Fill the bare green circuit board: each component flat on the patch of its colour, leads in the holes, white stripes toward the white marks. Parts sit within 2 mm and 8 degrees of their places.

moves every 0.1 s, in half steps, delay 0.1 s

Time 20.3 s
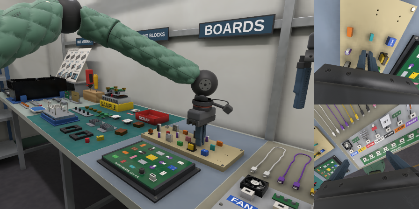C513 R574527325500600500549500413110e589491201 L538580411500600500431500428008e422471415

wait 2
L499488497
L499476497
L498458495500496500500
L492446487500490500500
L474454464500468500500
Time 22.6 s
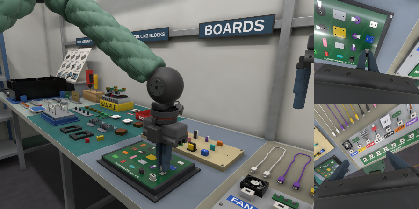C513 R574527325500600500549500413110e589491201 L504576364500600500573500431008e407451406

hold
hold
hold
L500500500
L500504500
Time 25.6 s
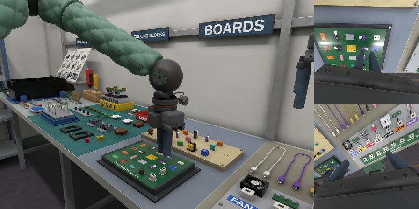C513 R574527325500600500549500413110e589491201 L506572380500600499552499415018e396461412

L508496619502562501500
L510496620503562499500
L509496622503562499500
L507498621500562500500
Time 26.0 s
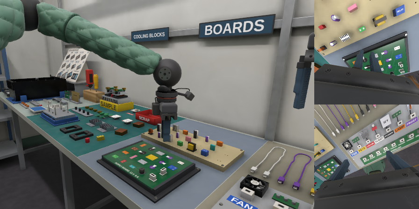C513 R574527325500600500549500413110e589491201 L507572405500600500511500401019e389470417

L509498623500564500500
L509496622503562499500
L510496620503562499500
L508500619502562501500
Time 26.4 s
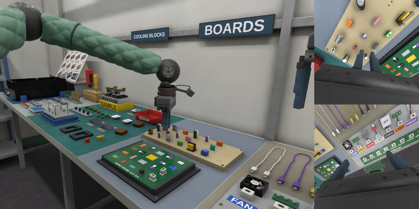C513 R574527325500600500549500413110e589491201 L509572431500600499467499406019e388478419

L507506604503554499500
L505514573503538499500
L502516545503524499500
L502512518502512501500
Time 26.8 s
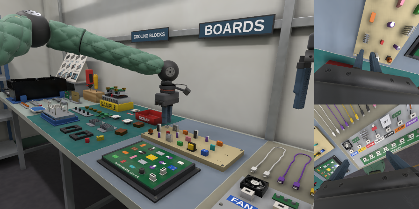C513 R574527325500600500549500413110e589491201 L510574452500600499435499424019e391482421

L501506503
L501502496
hold
hold
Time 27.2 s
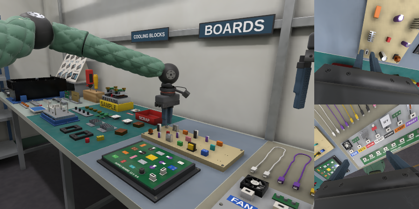C513 R574527325500600500549500413110e589491201 L511576455500600500431500428019e393483422

hold
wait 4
L499502497
L499512497
L497514497
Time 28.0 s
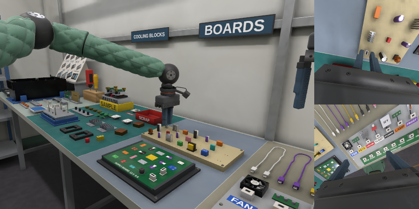C513 R574527325500600500549500413110e589491201 L511577455500600500431500428019e393483422

L499512497e517516506
L499504497e515514505
Le518506502
hold
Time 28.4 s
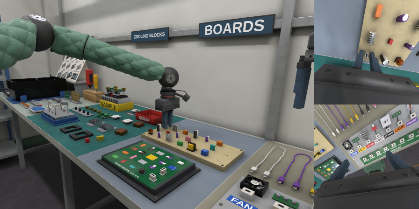C513 R574527325500600500549500413110e589491201 L511580455500600500431500428019e393485423

L499494496500500500481
hold
L499496497
hold
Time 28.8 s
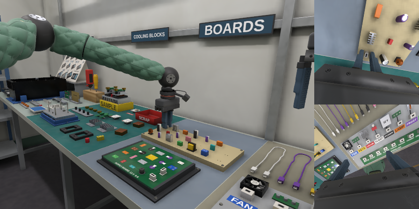C513 R574527325500600500549500413110e589491201 L511580455500600500431500428013e394485422

hold
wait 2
L499490497
L499478497
L499460496
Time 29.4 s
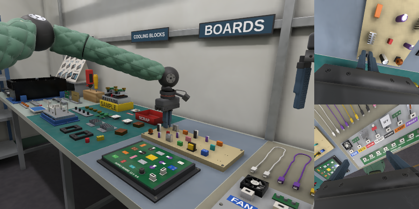C513 R574527325500600500549500413110e589491201 L511579455500600500431500428008e393485422

L500446487
L502452463
L505468436
L506484407
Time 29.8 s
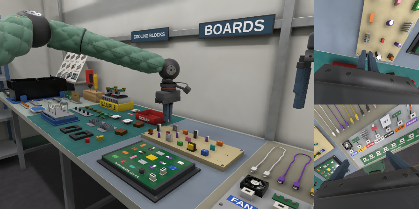C513 R574527325500600500549500413110e589491201 L511571450500600500431500428008e392482421

L509492387
L509496374
L509496374e525486496
L509494374e531486496
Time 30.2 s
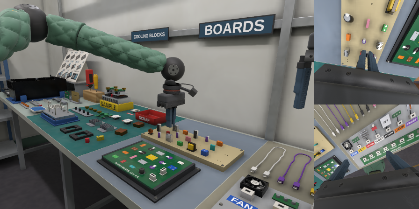C513 R574527325500600500549500413110e589491201 L513570427500600501431500428008e391478420

L509496374
L511496375
L510498377
L510500379
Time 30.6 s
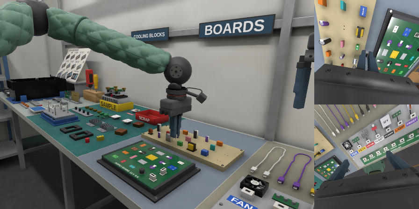C513 R574527325500600500549500413110e589491201 L515570402500600500431500428008e396473418

L508504382
L506514407
L506520434e547500497
L503520467
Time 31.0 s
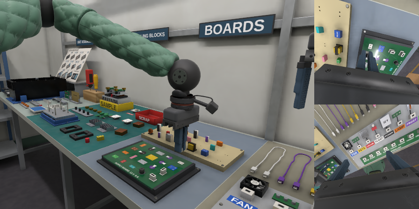C513 R574527325500600500549500413110e589491201 L517572381500600500431500428008e405467415

L501516485
L499510496
hold
L499498497
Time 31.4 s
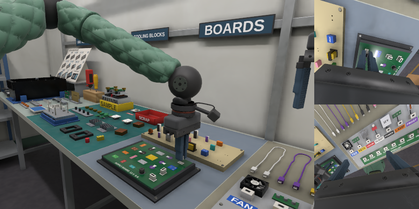C513 R574527325500600500549500413110e589491201 L518576378500600500431500428008e408468415

hold
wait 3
L499500497
L499504497
L498506499
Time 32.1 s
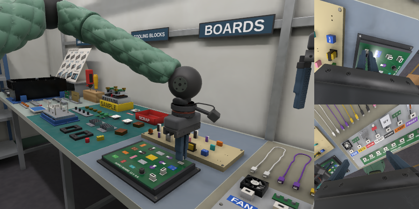C513 R574527325500600500549500413110e589491201 L518576378500600500431500428008e409468415

L500506500
L501506498
L499504497
hold
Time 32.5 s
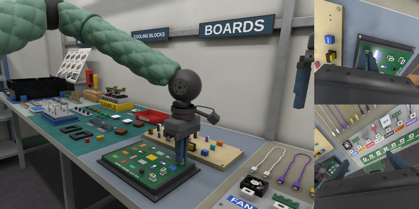C513 R574527325500600500549500413110e589491201 L518578378500600500431499428008e409468415

hold
hold
L499498497501500498510
L499498497501500498508
hold
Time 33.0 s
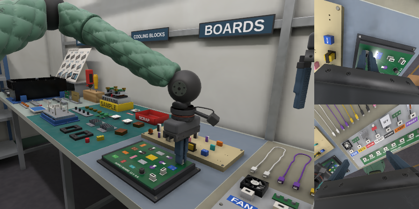C513 R574527325500600500549500413110e589491201 L518579378500600500431500428008e409469416

hold
L501496498
hold
L499490497
L499482497
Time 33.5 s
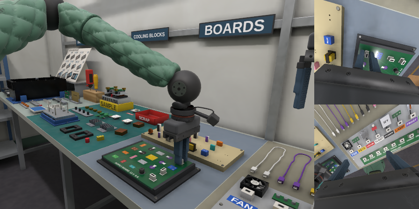C513 R574527325500600500549500413110e589491201 L518579378500600500431500428016e409469416

L498470499
L498460506
L495464526
L493478557
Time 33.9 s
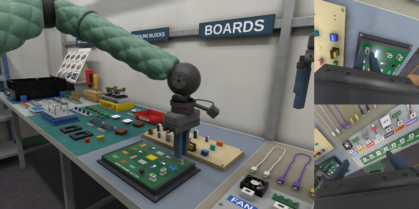C513 R574527325500600500549500413110e589491201 L517573379501600500431500428016e407467415

L490492592499500502503
L487496614
L485498626502500501500e468540519
L483496630
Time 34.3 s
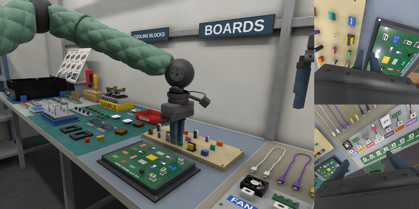C513 R574527325500600500549500413110e589491201 L515571399500600499431499428019e399471417

L484498628
L486498628
L488504614
L490512592
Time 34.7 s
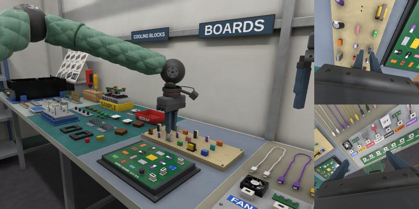C513 R574527325500600500549500413110e589491201 L512572426500600500431500428019e391478420

L492516561
L495516526
L498510506
L499504497
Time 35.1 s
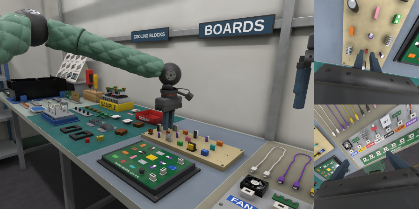C513 R574527325500600500549500413110e589491201 L511576437500600500431500428019e390481421

hold
hold
hold
L499504497
L499512497
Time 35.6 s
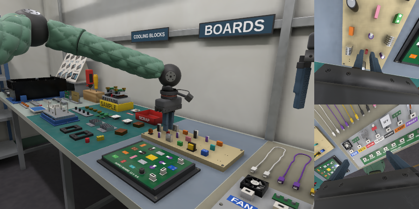C513 R574527325500600500549500413110e589491201 L511576437500600500431500428019e391481421

L499516497
L501512498
L499506496
hold
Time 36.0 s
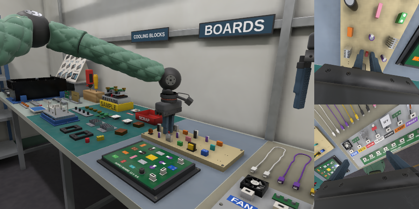C513 R574527325500600500549500413110e589491201 L511580437500600500431500428019e392482421

hold
L498496499500500500481
hold
L499496497
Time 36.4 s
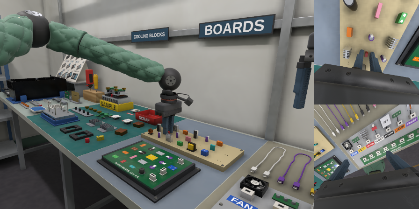C513 R574527325500600500549500413110e589491201 L511580437500600500431500428013e392482421

hold
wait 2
L499488497
L499476497
L498460495500498500500
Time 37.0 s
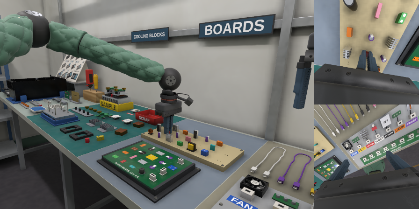C513 R574527325500600500549500413110e589491201 L511580437500600500431500428007e392482421

L494450487500492500500
L480458466500474500500e486496497
L463476441500456500500
L447490414500436500500
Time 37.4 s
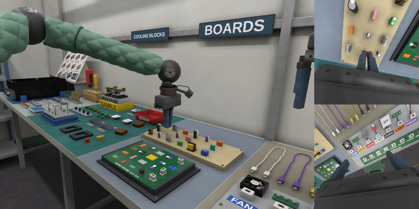C513 R574527325500600500549500413110e589491201 L509572434500600500437500422007e388480420

L437494398500422500500
L432496390500416500500
L432496388497416501500
L432498388497416501500e460506495
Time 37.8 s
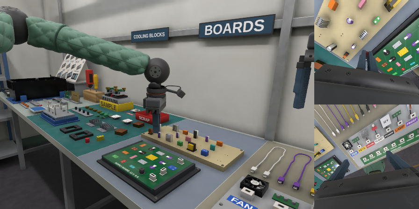C513 R574527325500600500549500413110e589491201 L497571415501600501484501401007e375480419

L432498390499414502500e461510495
L433500393499416502500
L436502396498420499500
L448510412498434499500
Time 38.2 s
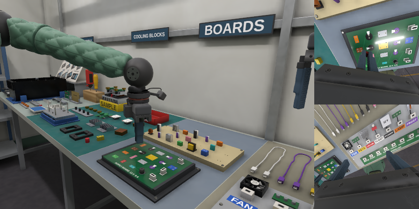C513 R574527325500600500549500413110e589491201 L484571392500600501543501410007e364483417

L463516436499452502500
L480518466499474502500
L491516484
L497508497498498499500
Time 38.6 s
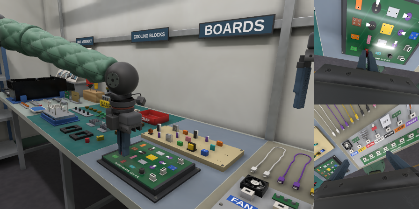C513 R574527325500600500549500413110e589491201 L476574379500600501572500430007e361483416

L498502499
hold
hold
hold
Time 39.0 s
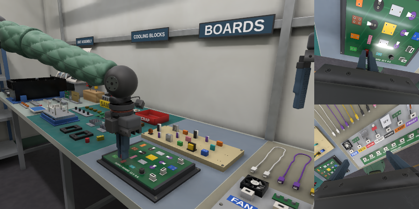C513 R574527325500600500549500413110e589491201 L476576379500600499572499431007e361485416

L499500497
L499504497
L499506497
L499506497
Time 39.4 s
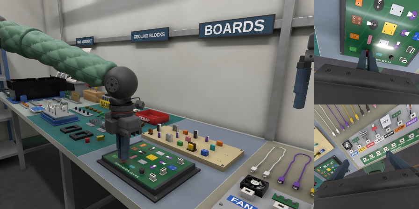C513 R574527325500600500549500413110e589491201 L476577379500600500572500431007e361485417

L499506497
L499504497
hold
L499498497
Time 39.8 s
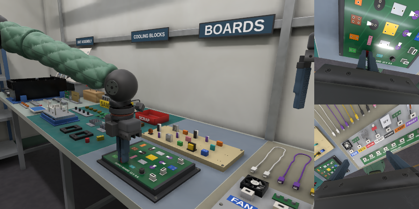C513 R574527325500600500549500413110e589491201 L476579379500600500572500431007e362485417

hold
hold
L499498497500500500510
L499498497500500500508
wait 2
L499492497
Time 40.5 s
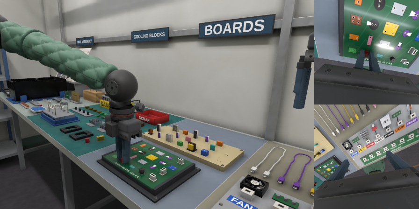C513 R574527325500600500549500413110e589491201 L476579379500600500572500431015e362485417

L499484497
L501476498502502501500
L504470501502504501500
L519474513500520500500
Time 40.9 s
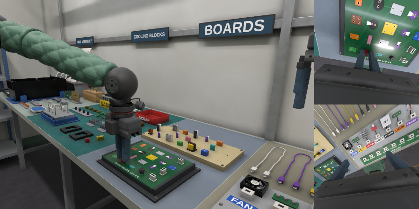C513 R574527325500600500549500413110e589491201 L476577379500600500572500431015e361484416

L541484529500544500500e545478505
L567494546500568500506e573470508
L586498559500586500500e592468508
L594496564500594500500e599470508
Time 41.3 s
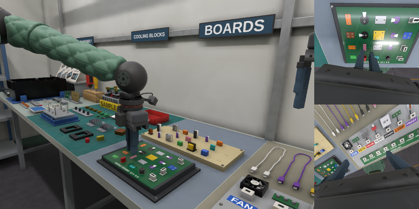C513 R574527325500600500549500413110e589491201 L484574385500600500549500413015e368480417

L599496568501600498500e603480508
L599496568501600498500e600490509
L595498568501600498500
L589498562501592498500
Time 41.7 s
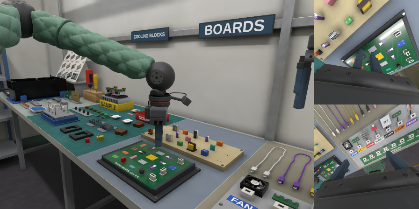C513 R574527325500600500549500413110e589491201 L504574399500600500483499402021e387475418

L572502550501574498500
L550504534503552499500
L524502517503528499500
L507500504
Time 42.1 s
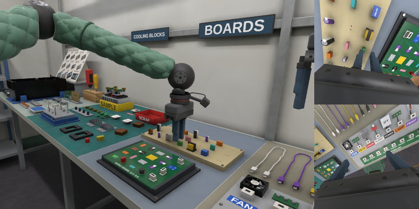C513 R574527325500600500549500413110e589491201 L519575410499600500434499425021e400476419

hold
L499498497
L499498497
hold
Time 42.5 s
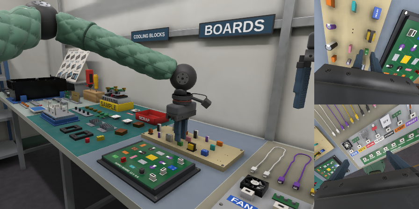C513 R574527325500600500549500413110e589491201 L521575411500600500431500428021e402476419

hold
hold
L499506497
L499516497
L499518497
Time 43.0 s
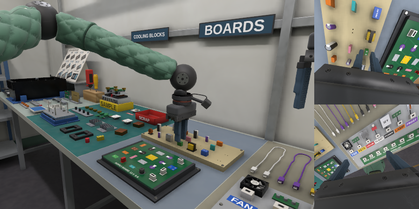C513 R574527325500600500549500413110e589491201 L521576411500600500431500427021e402476419

L498512499
L499506497
hold
hold
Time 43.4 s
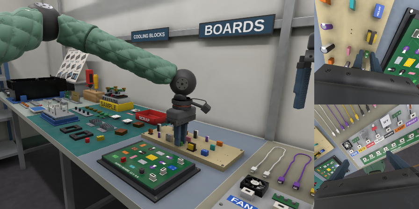C513 R574527325500600500549500413110e589491201 L521580411500600500431500427021e403477420

L499496497500500500479
hold
hold
hold
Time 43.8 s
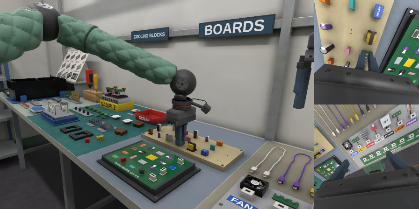C513 R574527325500600500549500413110e589491201 L521580411500600500431500427010e403477420

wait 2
L499488497
L499478497
L495468496
L486464493
